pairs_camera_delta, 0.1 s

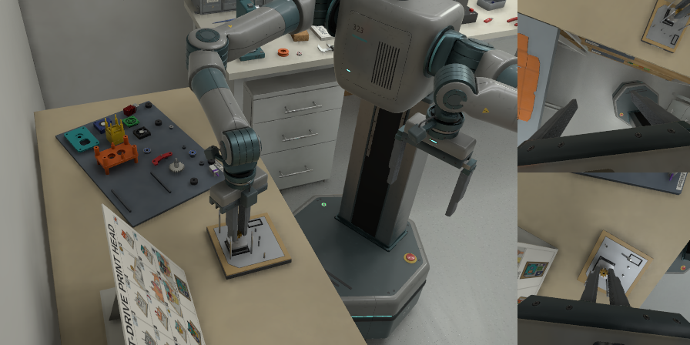R -50 140 1316, -5 75 66, 76 -40 51, 20. L 342 43 1178, -4 75 66, -74 -46 49, 128. Base. Camera 1043, 4 -75 -66

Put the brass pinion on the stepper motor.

R: position x=-1 y=+3 z=+3 grip=-20 | L: position x=+0 y=+0 z=+0 rotation rx=-0.1 ry=+0.0 rz=+0.0 | base forward=+0 left=+0 turn_left=+0.0
